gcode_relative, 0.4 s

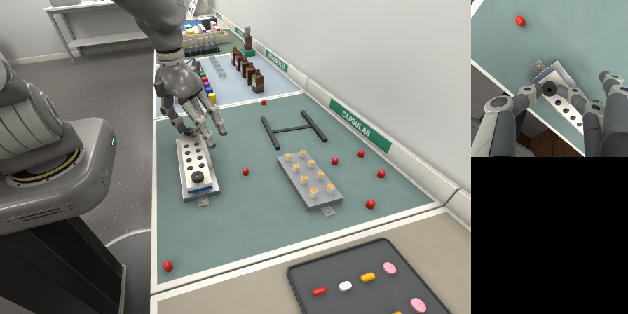R 364 86 63, 0 0 -100, 72 -70 0, 20, tips 0 -23 175, 30 95 177, 0 21 178, -30 95 176. Base. Camera 361 -472 407, 18 74 -65, 96 -28 -6

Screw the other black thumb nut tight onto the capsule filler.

G91 G1 X-0.3 Y-0.8 Z-0.1 A-0.4 B0.0 C-47.9 S5.3
